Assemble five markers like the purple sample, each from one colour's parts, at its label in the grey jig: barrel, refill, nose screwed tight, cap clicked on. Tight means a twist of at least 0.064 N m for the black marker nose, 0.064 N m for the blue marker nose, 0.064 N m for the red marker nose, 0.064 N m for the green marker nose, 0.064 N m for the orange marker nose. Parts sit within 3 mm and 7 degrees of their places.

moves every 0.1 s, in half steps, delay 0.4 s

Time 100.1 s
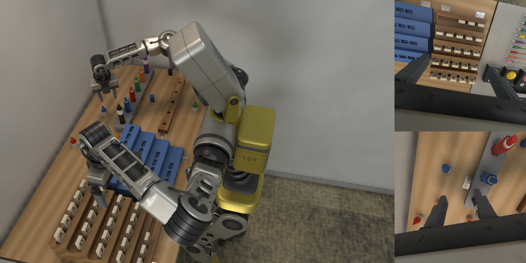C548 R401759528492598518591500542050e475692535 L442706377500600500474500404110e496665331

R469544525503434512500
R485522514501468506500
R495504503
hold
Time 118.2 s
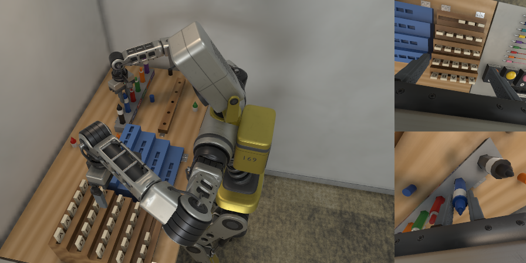C548 R419767535500600500434500425025e488704553 L442706377500600500474500404110e496665331

R499500498500620500500
R499500498500620500500
R499500498498620501500
R499500498498620501500
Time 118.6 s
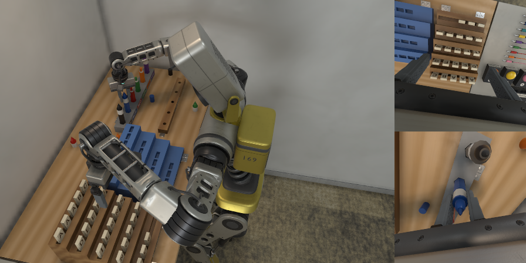C548 R419767535500600500404500474025e488704553 L442706377500600500474500404110e496665331

R499502498499620503500
R499502498499620503500
R499502498499620503500e500492500
R497500499498620501500
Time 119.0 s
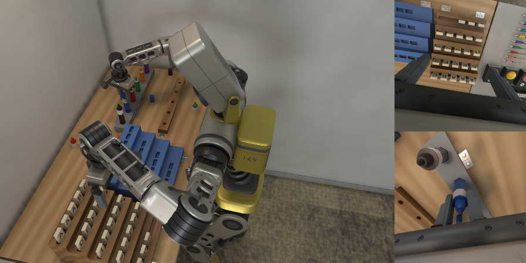C548 R419767535501600501419500559025e488702553 L442706377500600500474500404110e496665331

R497500499498620501500
R497502499498620501500
R499502498501620502500
R499502498501620502500e502490499
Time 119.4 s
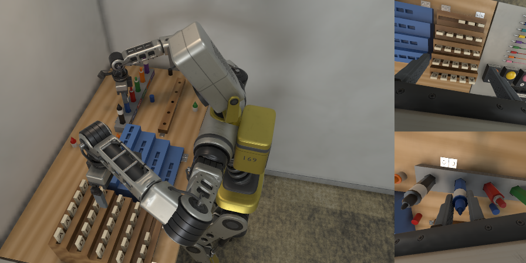C548 R419767535500600501495499600025e488701553 L442706377500600500474500404110e496665331

R497500499499620503500
R497500499499620503500
R497500499499620503500
R497500499499620503500
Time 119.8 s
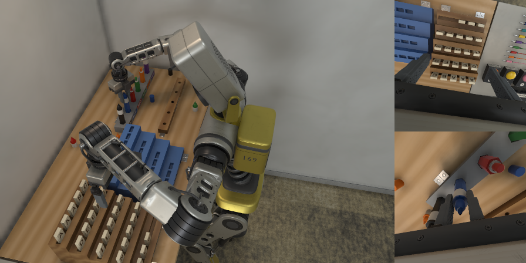C548 R419767535501600500575499566025e487701552 L442706377500600500474500404110e496665331

R497500499498620501500e501488497
R497500499500610500500
R498500501501570502500
hold
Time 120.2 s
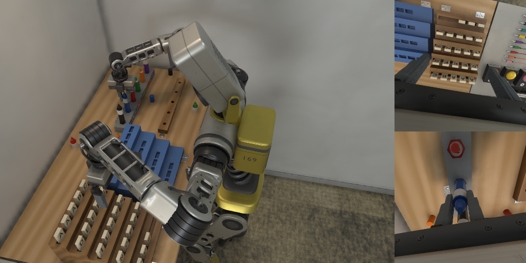C548 R419767535501600500599500483025e487699552 L442706377500600500474500404110e496665331

hold
hold
R498500501500500500512
hold
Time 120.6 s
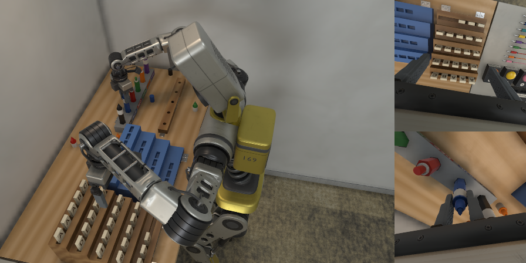C548 R419767535501600500562500421025e487697551 L442706377500600500474500404110e496665331

hold
hold
R502500499500474500500
R502500499500426500500
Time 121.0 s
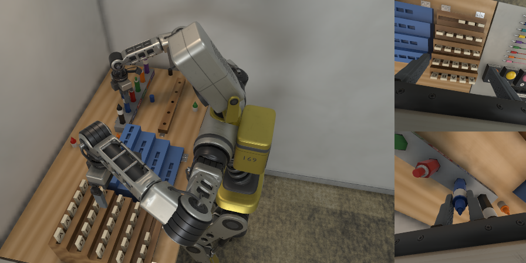C548 R419767535501600500560500420033e487697551 L442706377500600500474500404110e496665331

R500500500500394500500
R500500500500382500500
R500500500500380500500
R500500500500380500500
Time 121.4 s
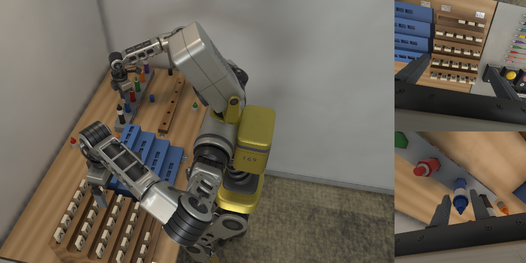C548 R419767535500600500566500425037e487697551 L442706377500600500474500404110e496665331

R500502500500382500500
R500500500500382500500e501504502
R500500500500380500500
R500500500500380500500
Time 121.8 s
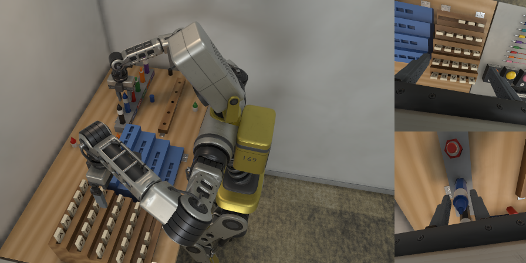C548 R419767535500600500599500488037e488699552 L442706377500600500474500404110e496665331

R500500500500380500500
R500500500499380498500e500504500
R500500500499382498500
R500500500500382500500
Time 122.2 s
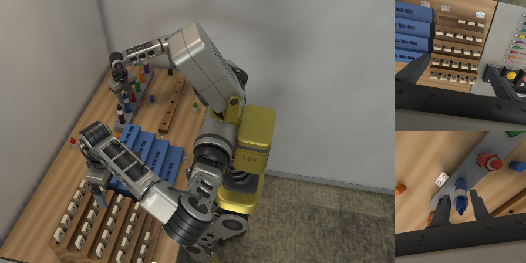C548 R419767535500600500564500577037e488701553 L442706377500600500474500404110e496665331

R498500501500380500500
R500500500500380500500
R500500500500380500500e500498500
R500500500500380500500
